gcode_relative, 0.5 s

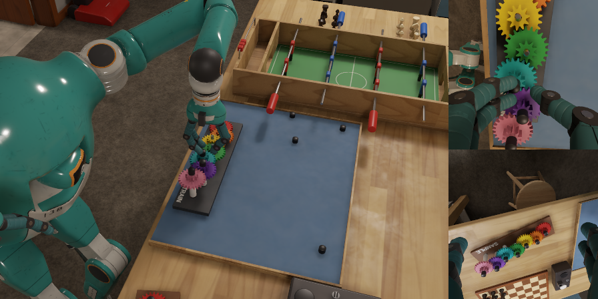R 333 -251 251, 16 23 -96, -17 96 20, 126, tips 0 -75 146, 12 74 147, -12 74 147. L 361 259 115, -1 0 -100, 96 29 -1, 14, tips 0 17 146, 12 -15 146, -12 -15 146. Base. Camera 855 -462 952, -38 61 -70, 85 53 0

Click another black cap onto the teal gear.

T2 G91 G1 X1.4 Y0.2 Z8.2 A0.0 B0.0 C0.0 S16.5
